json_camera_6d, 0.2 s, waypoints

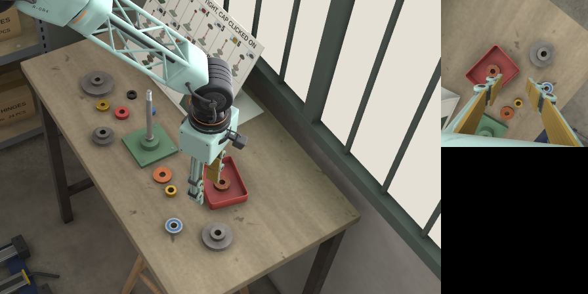R -37 88 1597, -6 62 78, -52 65 -56, 62. Camera 1379, 7 -62 -78
{"arm": {"position": [-0.037, 0.088, 1.597], "rotation": [0.855, 0.435, -0.284, -0.516, 0.651, -0.557], "gripper": 0.062}}

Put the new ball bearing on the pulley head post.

{"arm": {"position": [-0.068, 0.118, 1.579], "rotation": [0.785, 0.519, -0.340, -0.616, 0.585, -0.527], "gripper": 0.062}}
